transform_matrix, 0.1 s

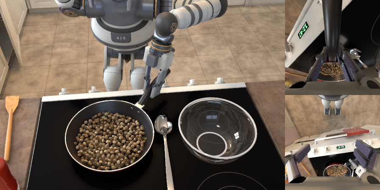R 281 1 240, 0 0 -100, 0 100 0, 120. L 510 162 69, 25 -16 -95, 54 84 0, 26. Camera 1236 186 781, -70 -5 -71, -8 100 0
right matrix: -1.000 0.000 0.000 0.281 0.000 1.000 0.000 0.001 0.000 0.000 -1.000 0.240; gripper: 0.120
left matrix: -0.804 0.538 0.254 0.510 0.513 0.843 -0.160 0.162 -0.300 0.001 -0.954 0.069; gripper: 0.026

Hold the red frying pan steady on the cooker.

left matrix: -0.798 0.545 0.257 0.512 0.518 0.839 -0.167 0.151 -0.307 0.000 -0.952 0.069; gripper: 0.016
